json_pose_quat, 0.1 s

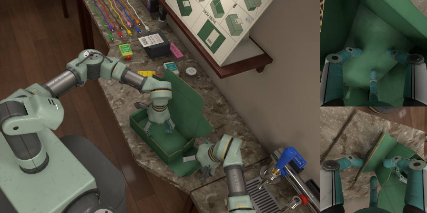R 501 -181 54, 3 42 -91, 6 91 42, 49, tips 0 -33 133, 28 16 133, -28 16 132. L 517 44 16, 1 0 -100, 54 84 0, 66, tips 0 41 145, 35 -19 144, -37 -21 145. Base. Camera -51 -444 1075, 48 41 -77, 71 -70 7
{"right": {"position": [0.501, -0.181, 0.054], "rotation": [0.007, 0.034, 0.976, 0.215], "gripper": 0.049, "thumb": [0.000, -0.033, 0.133], "index": [0.028, 0.016, 0.133], "middle": [-0.028, 0.016, 0.132]}, "left": {"position": [0.517, 0.044, 0.016], "rotation": [0.004, 0.280, 0.960, 0.001], "gripper": 0.066, "thumb": [0.000, 0.041, 0.145], "index": [0.035, -0.019, 0.144], "middle": [-0.037, -0.021, 0.145]}, "base": [0.000, 0.000, 0.000]}

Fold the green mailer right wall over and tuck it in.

{"right": {"position": [0.502, -0.146, 0.095], "rotation": [0.009, 0.034, 0.968, 0.249], "thumb": [0.000, -0.032, 0.133]}, "left": {"position": [0.516, 0.046, 0.001], "rotation": [0.001, 0.281, 0.960, 0.002], "gripper": 0.074, "thumb": [0.000, 0.045, 0.147], "index": [0.039, -0.022, 0.147], "middle": [-0.039, -0.022, 0.146]}}
